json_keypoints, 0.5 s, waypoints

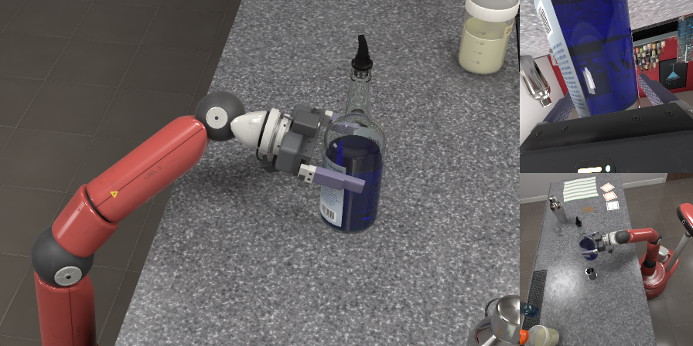R 484 -260 1173, 65 -74 -18, 75 66 0, 110. Camera -195 -970 2028, 42 61 -67, 82 -57 0
{"arm": {"points": [406.0, -171.4, 1194.0, 434.6, -303.2, 1173.0, 532.6, -217.7, 1172.9]}}

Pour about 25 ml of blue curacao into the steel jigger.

{"arm": {"points": [405.4, -174.7, 1169.8, 434.2, -306.2, 1147.2, 531.9, -220.4, 1146.7]}}
